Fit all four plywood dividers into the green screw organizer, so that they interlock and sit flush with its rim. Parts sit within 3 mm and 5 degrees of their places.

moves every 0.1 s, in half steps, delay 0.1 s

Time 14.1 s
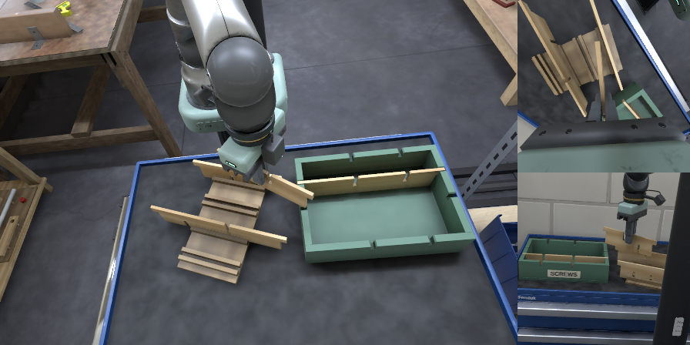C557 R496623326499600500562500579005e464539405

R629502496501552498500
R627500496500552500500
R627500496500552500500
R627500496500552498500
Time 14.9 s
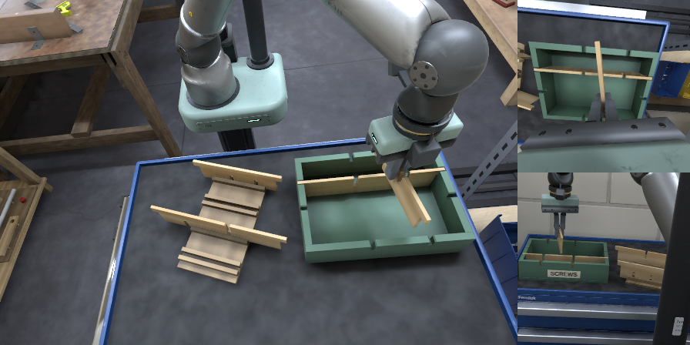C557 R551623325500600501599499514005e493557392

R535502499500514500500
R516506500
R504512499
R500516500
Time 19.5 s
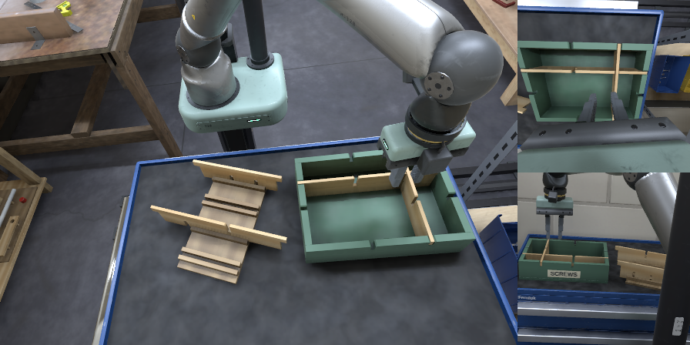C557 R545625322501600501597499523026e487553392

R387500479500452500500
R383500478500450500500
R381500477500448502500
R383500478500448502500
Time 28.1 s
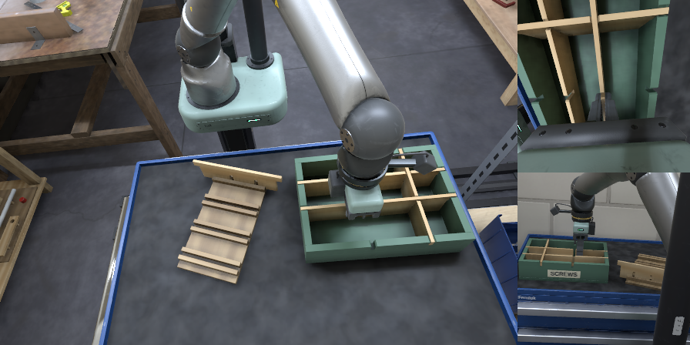C557 R529643318501600500504500400005e491554394

R500502500502500500521
hold
R500500500500500498500
hold
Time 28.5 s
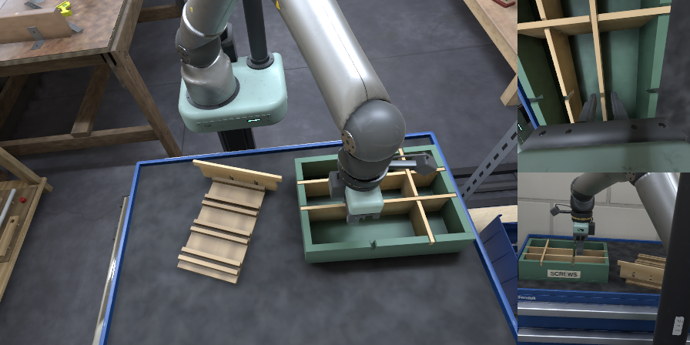C557 R529644318501600501504501400026e491554394

R500490500
R502474500
R498450500
R494428501
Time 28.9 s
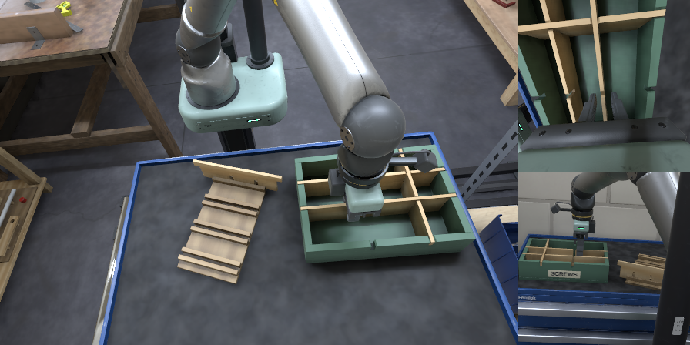C557 R529639318501600500505500400026e489552395

R482428509500504500500
R463448516500508500500
R439472526500510502500
R418488533500514502500
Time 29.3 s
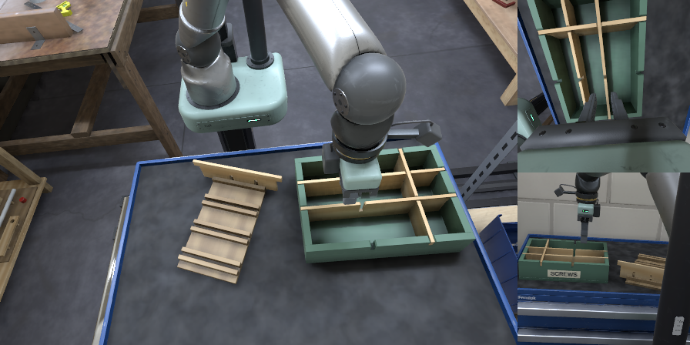C557 R523626321501600500501500400026e483546401

R403496541500518500500
R392500546500520500500
R389504549500520502500
R390506547502520501500
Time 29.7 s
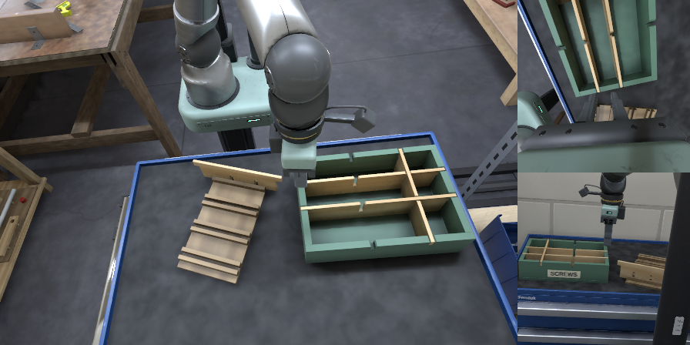C557 R500625330501600499487500401026e468538412

R401508542502518501500
R418508535500516502500
R440508526500512502500
R461506516
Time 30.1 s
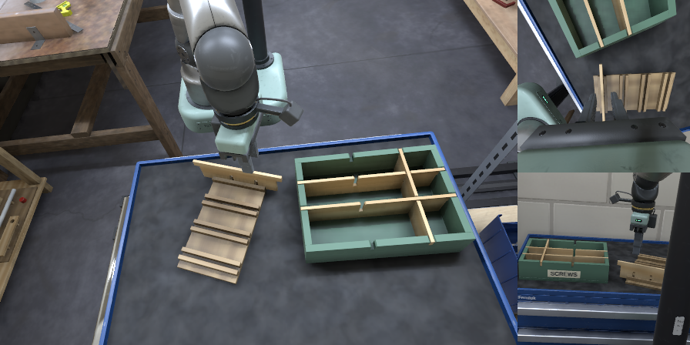C557 R480627339500600500474500404026e457534420

R480506509500502500500
R493508504500502500500
R498510500
R501508498
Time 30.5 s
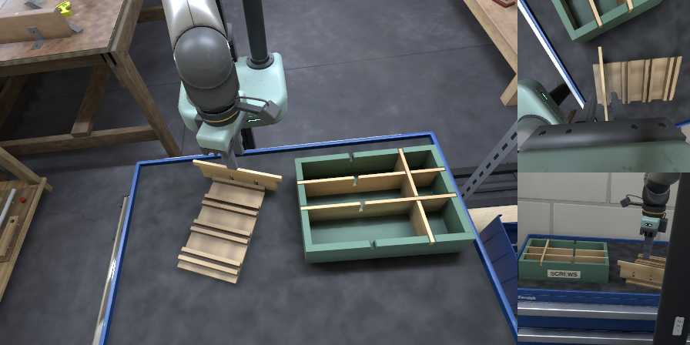C557 R476629341500600500471500404026e456534421

R500504500
R500502500
hold
hold
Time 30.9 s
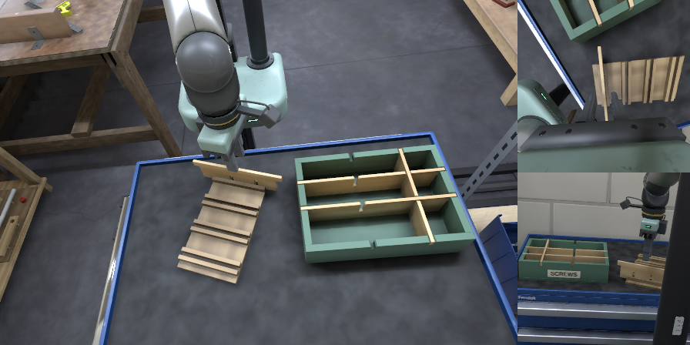C557 R476630341500600500471500404026e456534421

R500510500
R500524500
R502538500
R502544500
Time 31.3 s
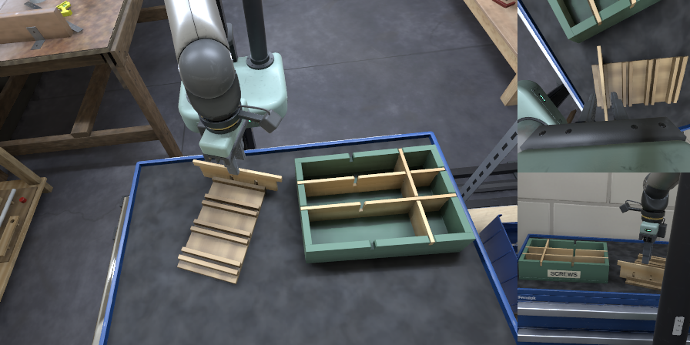C557 R476635341500600500471500404026e458534419

R500542502
R500536500
R500526500
R500514500
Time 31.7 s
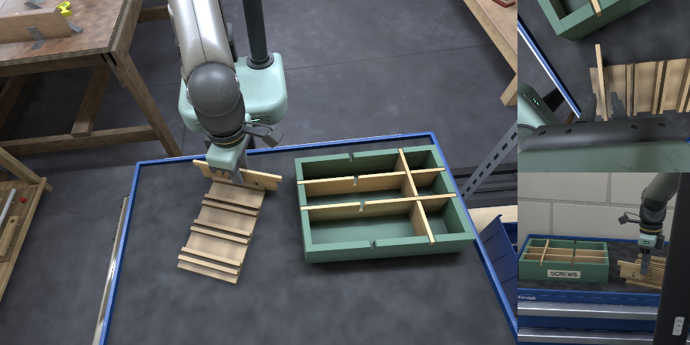C557 R476643341500600500471500404026e461536415

hold
hold
R500500500500500500474
hold
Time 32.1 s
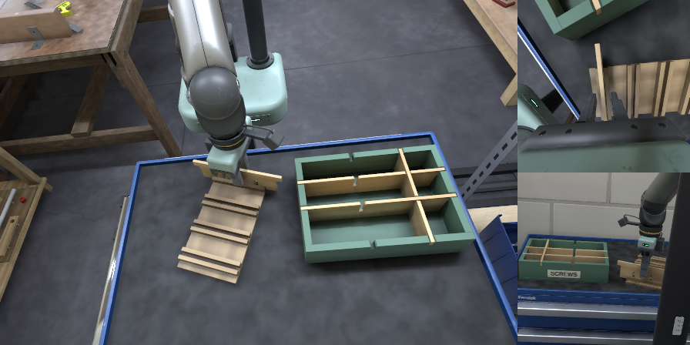C557 R476643341500600500472500404011e461536415

hold
hold
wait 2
R500484500
R500462500
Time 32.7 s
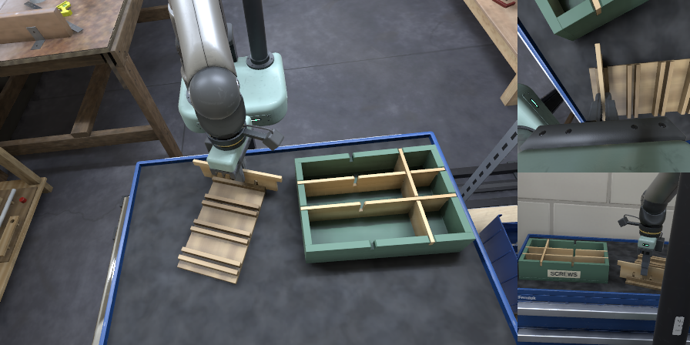C557 R476643341500600500471500404005e461535416

R500438500
R504422499500496502500
R514428497500486502500
R525446492500476500500
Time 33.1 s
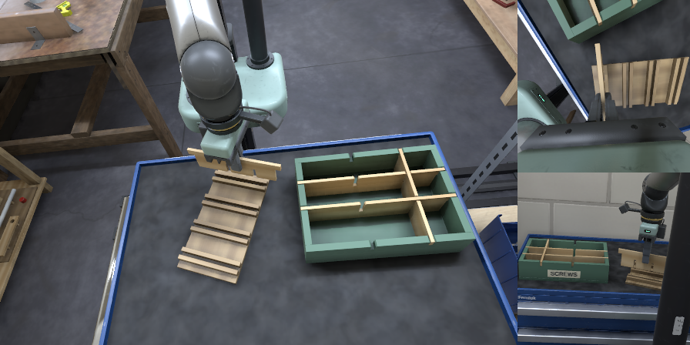C557 R477629341500600500474500403005e456534421

R542470487500460500500
R560490483500444500500
R575500477500430500500e547512474
R582502475500422500500
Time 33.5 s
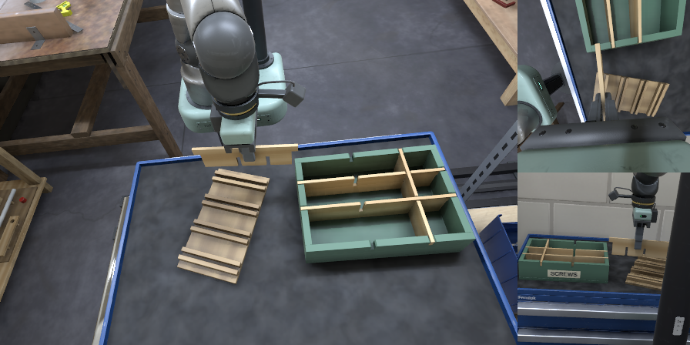C557 R488623337499600500510500400005e462535417

R589500475500418500500
R586500474500416500500
R586500474500416500500
R586500474500418500500
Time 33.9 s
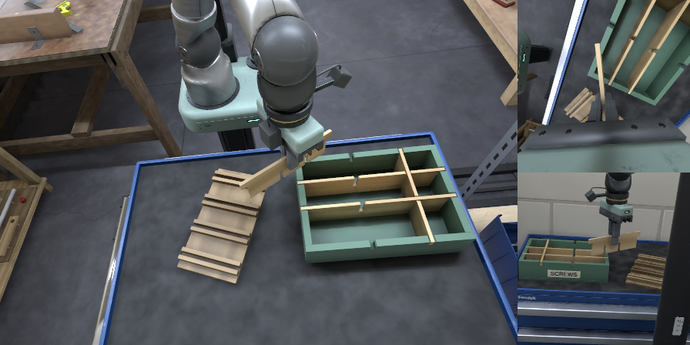C557 R507623331499600500568500426005e473540409

R586502474502418500500
R582502475501420498500
R569500480500432498500
R556498486500446500500
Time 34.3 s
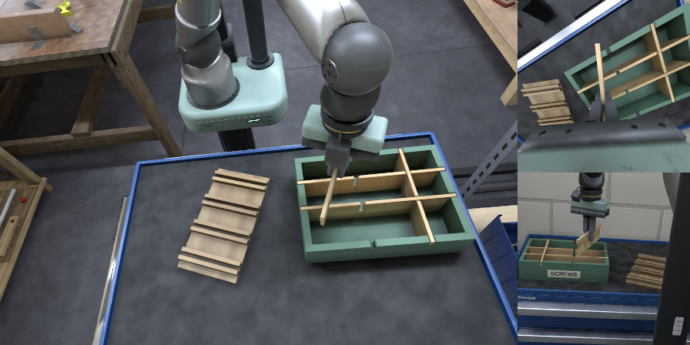C557 R526623326499600500598501479005e481546401

R538500488500464500500
R523504492500478500500
R510506498500490498500
R504514499
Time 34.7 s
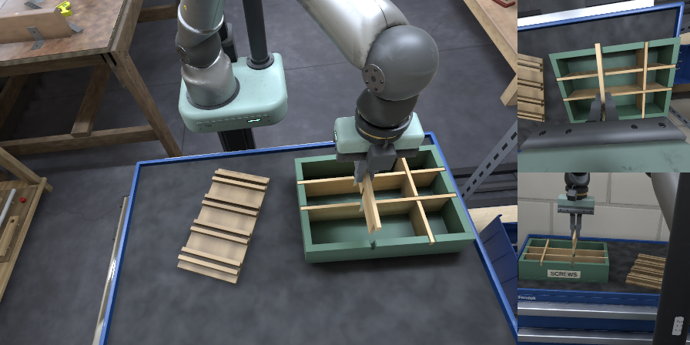C557 R533623324499600500600501503005e484548397

R500516500
R500512500
R500508500
R500506500
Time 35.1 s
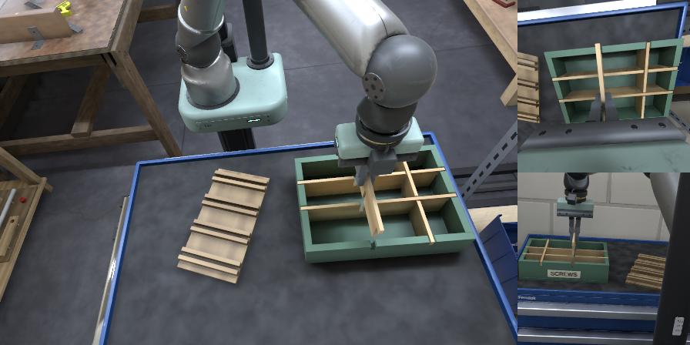C557 R534626324500600500600500504005e484549397

hold
hold
hold
R498506500502498501500
R497512503506498500500
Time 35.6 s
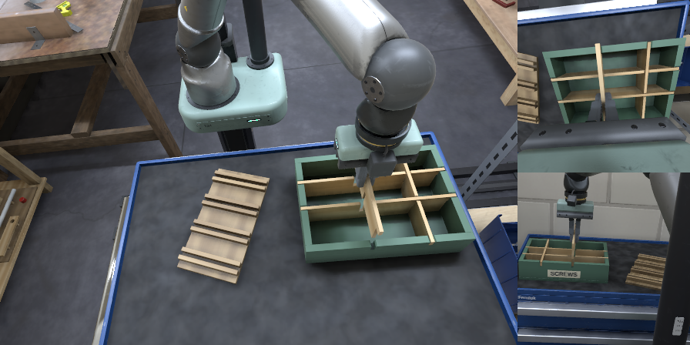C557 R534627324500600500600500505005e485549396

R498516500508500500500
R500516500508500500500
R500518500
R500516500
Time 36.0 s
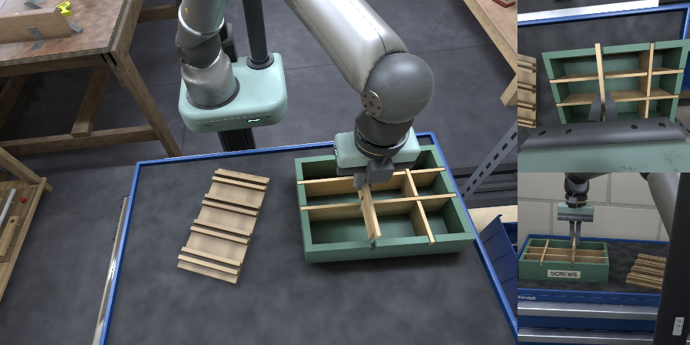C557 R533630324499600506600500505005e485551394

R500514498
R499514494
R499516496496500501500
R500518500492500500500
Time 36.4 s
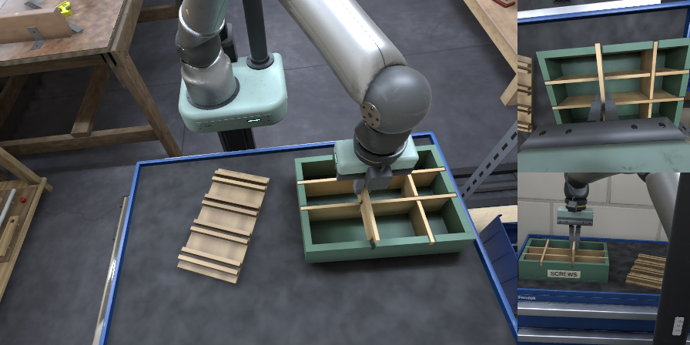C557 R533634323500600506600500505005e486552393

R500524502492500500500
R499528502494500500500
R499528502
R500524502
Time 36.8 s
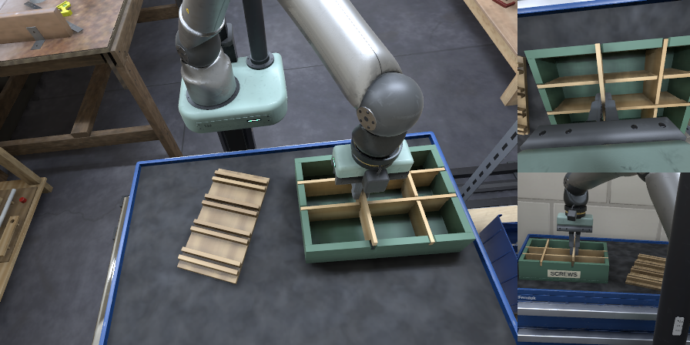C557 R533640324500600500600500505005e486551395

R500520500
R500514500
R498508500
hold
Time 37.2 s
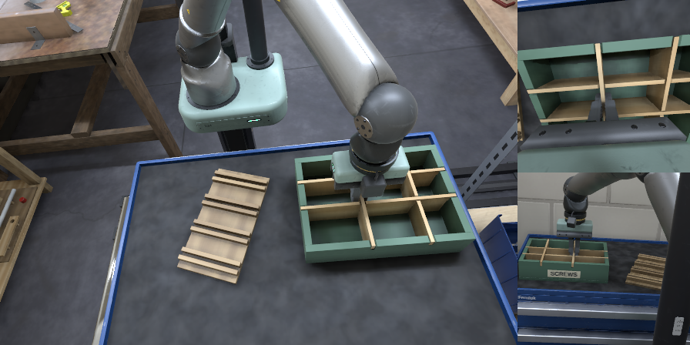C557 R533643324500600500600500505005e487552394

hold
R500500500500500500500
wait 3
R500500500500500500521
hold
hold
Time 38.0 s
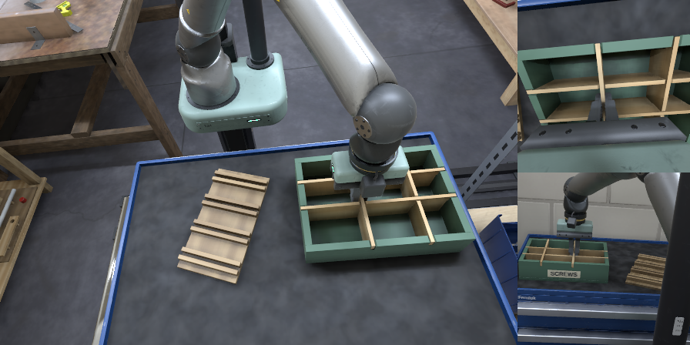C557 R533643324500600500600500505023e487552394

hold
R500494500
R500482500
R498460500
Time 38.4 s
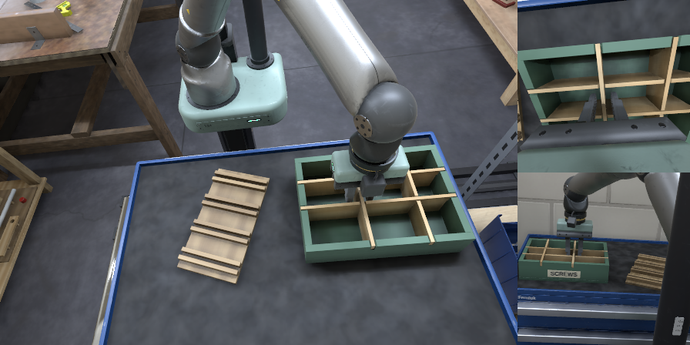C557 R533641324500600500600500505026e486551395

R500430498
R500408500
R500404500
R500414500
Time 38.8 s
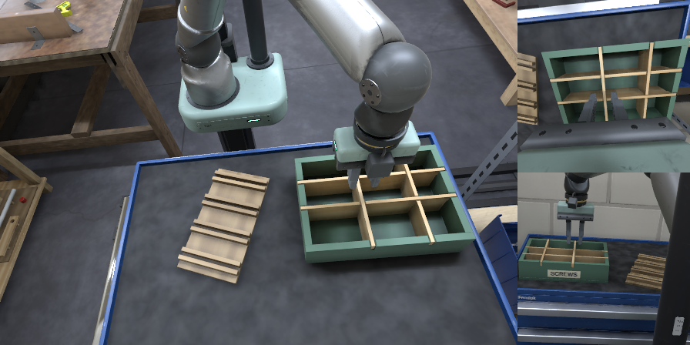C557 R533623324500600500600500505026e483548398

R500438500
R500464500
R500484500
hold
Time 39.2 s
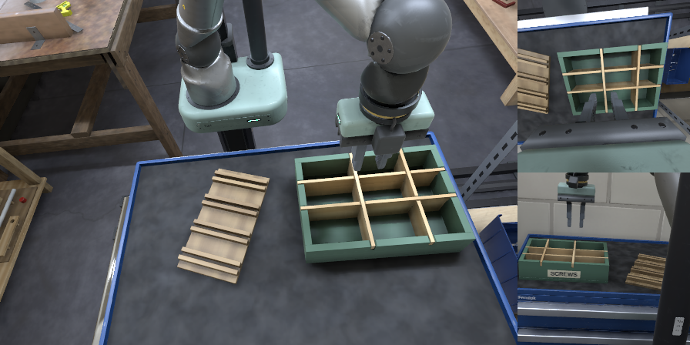C557 R533613324500600500600500505026e482547398

hold
hold
hold
hold
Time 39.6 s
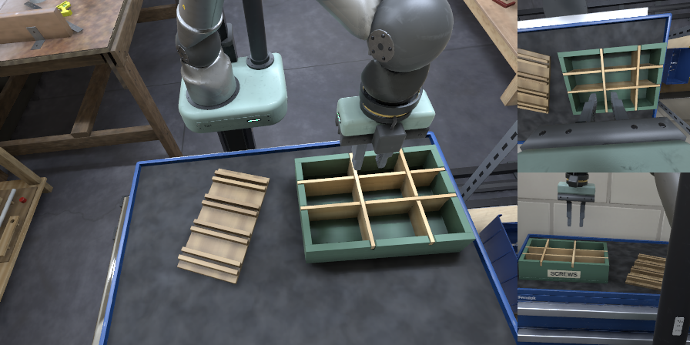C557 R533614324500600500600500505026e482547398

hold
hold
hold
hold
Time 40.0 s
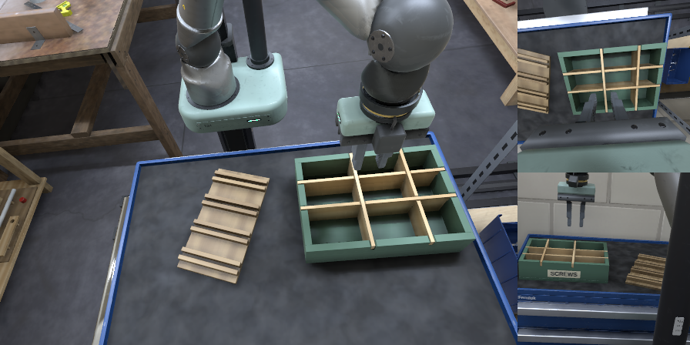C557 R533614324500600500600500505026e482547398

done
